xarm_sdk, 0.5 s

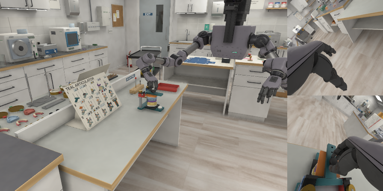R 629 -335 155, 0 2 -100, 18 98 2, 24, tips 15 25 125, 22 64 126, 5 64 126, -11 40 66, -27 37 59. L 470 360 214, 0 0 -100, -98 17 0, 96, tips 15 10 124, 26 -103 125, 5 -104 125, -11 -40 66, -27 -37 59. Base. Camera 1729 464 650, -72 -58 -37, -63 78 0
right.set_servo_cartesian([629.0, -335.5, 154.7, 179.0, -0.1, 169.5])
right.set_gripper_position(209)
right.move_thumb(14.6, 25.5, 124.5)
right.move_index(22.0, 63.9, 125.7)
right.move_middle(5.0, 64.2, 126.1)
right.move_ring(-11.3, 40.3, 65.8)
right.move_little(-27.0, 37.5, 59.2)
left.set_servo_cartesian([469.8, 360.3, 214.1, -179.8, -0.1, -100.1])
left.set_gripper_position(850)
left.move_thumb(14.8, 10.0, 123.7)
left.move_index(25.7, -103.3, 124.8)
left.move_middle(5.0, -104.0, 125.4)
left.move_ring(-11.3, -40.0, 65.7)
left.move_little(-27.0, -37.4, 59.4)
base.move(0.0, 0.0, 0.0)

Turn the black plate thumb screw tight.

right.set_servo_cartesian([629.4, -334.7, 153.7, 179.2, -0.2, 116.5])
right.set_gripper_position(57)
right.move_thumb(15.8, 40.8, 120.2)
right.move_index(22.0, 58.9, 123.3)
right.move_middle(5.0, 58.2, 122.2)
right.move_ring(-11.4, 40.4, 61.1)
right.move_little(-27.0, 37.5, 56.2)
left.set_servo_cartesian([469.5, 360.1, 213.9, -179.8, -0.1, -100.1])
left.move_thumb(14.9, 10.2, 123.8)
left.move_index(25.8, -103.3, 124.8)
left.move_middle(5.0, -104.5, 125.4)
left.move_ring(-11.4, -40.0, 65.8)
left.move_little(-27.4, -37.8, 59.0)
